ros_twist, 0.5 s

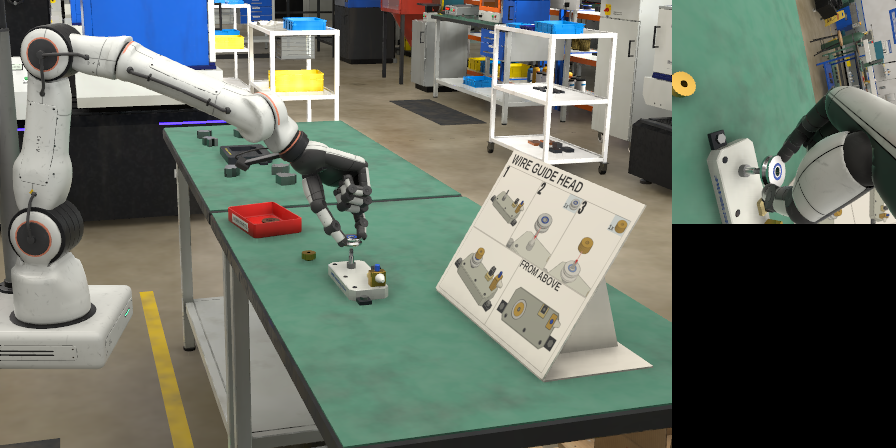R 669 -42 92, 37 -35 -86, 68 73 0, 20, tips 22 36 176, 22 92 178, 9 64 89, -15 61 79, -31 59 72. Base. Camera 635 -1826 620, 0 96 -27, 100 0 0

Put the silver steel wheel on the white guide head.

twist: {linear: {x: 0.000, y: 0.001, z: -0.044}, angular: {x: 0.00, y: 0.00, z: 0.00}}
gripper: {position: 0.005}
thumb: {thumb_x: 0.000, thumb_y: 0.000, thumb_z: 0.000}
index: {index_x: 0.000, index_y: 0.000, index_z: 0.000}
middle: {middle_x: 0.000, middle_y: 0.000, middle_z: 0.000}
ring: {ring_x: 0.000, ring_y: 0.000, ring_z: 0.000}
little: {little_x: 0.000, little_y: 0.000, little_z: 0.000}
cmd_vel: {linear: {x: 0.000, y: 0.000}, angular: {z: 0.000}}
